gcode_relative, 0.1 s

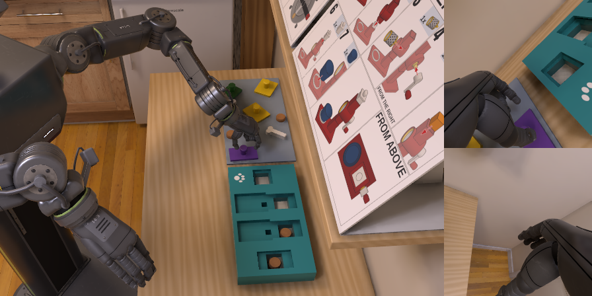R 544 -164 414, 0 0 -100, 100 0 0, 81, tips 13 -10 103, 18 89 104, 3 90 105, -11 90 102, -24 88 86. L 483 406 78, 0 0 -100, -87 -50 0, 27, tips 12 -12 105, 12 -67 106, 6 -36 62, -8 -34 55, -18 -33 50. Base. Camera 857 -400 1093, -32 57 -76, 87 49 0

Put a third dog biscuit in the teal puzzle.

T1 G91 G1 X-0.1 Y0.4 Z0.1
T2 G91 G1 X-17.3 Y13.6 Z-3.5 A0.0 B-0.1 C2.1 S26.9
